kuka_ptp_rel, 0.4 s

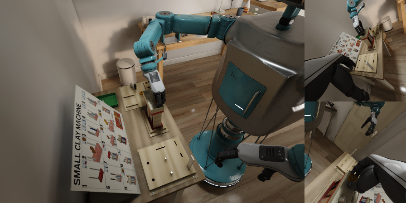R joints 101 38 -92 95 114 -59 -38, 490 -84 195, 0 0 -100, 3 100 0, 20, tips 15 28 124, 23 64 125, 5 63 125. L joints 83 85 -60 129 99 -65 -1, 400 280 253, 1 0 -100, -69 72 0, 84, tips 15 3 124, 21 -96 125, 4 -96 125. Torso joints 283. Base. Camera 658 339 667, -22 -65 -72, -94 35 -3

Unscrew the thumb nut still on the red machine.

R: PTP_REL {A1 -2.96, A2 -9.25, A3 5.26, A4 -15.88, A5 7.64, A6 -20.68, A7 -30.26}
R: GRIP(23.4)
R: SET_thumb({thumb_x 0.7, thumb_y -13.6, thumb_z 3.6})
R: SET_index({index_x 0.4, index_y 6.6, index_z 1.6})
R: SET_middle({middle_x -0.7, middle_y 7.5, middle_z 2.6})
L: PTP_REL {A1 0.06, A2 -0.07, A3 0.03, A4 0.16, A5 -0.11, A6 -0.07, A7 0.24}
L: GRIP(84.7)
